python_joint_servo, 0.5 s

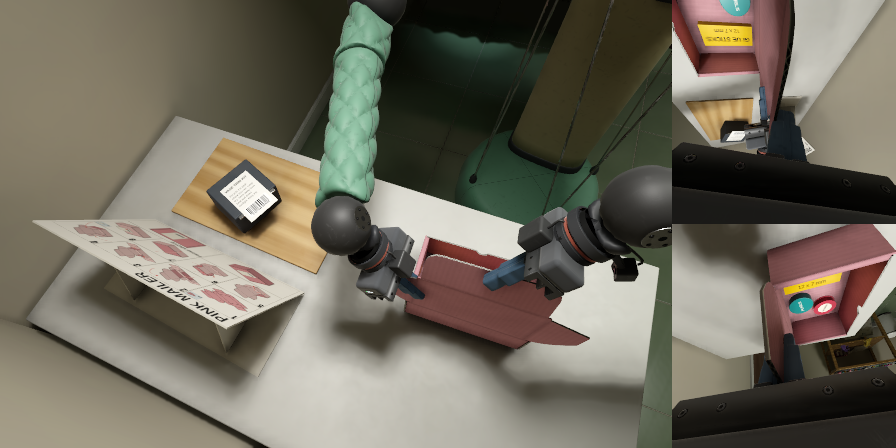R joints 42 24 -42 71 79 -82 -75, 877 -106 954, -11 61 -78, -98 -18 0, 3. L joints 58 33 -72 99 54 -57 -23, 850 -10 1081, 41 -45 -79, 91 16 38, 0. Torso joints 932. Base. Camera 1110 -48 1671, -34 -31 -89, -54 84 -9
right.servo_j([0.738, 0.413, -0.740, 1.236, 1.379, -1.427, -1.314])
right.gripper.move(0.003)
left.servo_j([1.017, 0.569, -1.256, 1.719, 0.944, -0.991, -0.401])
left.gripper.move(0.000)
torso.move(0.932)
base.move(0.000, 0.000, 0.000)

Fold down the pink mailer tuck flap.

right.servo_j([0.741, 0.409, -0.741, 1.227, 1.379, -1.429, -1.307])
right.gripper.move(0.000)
left.servo_j([0.936, 0.550, -1.301, 1.710, 0.839, -0.926, -0.356])
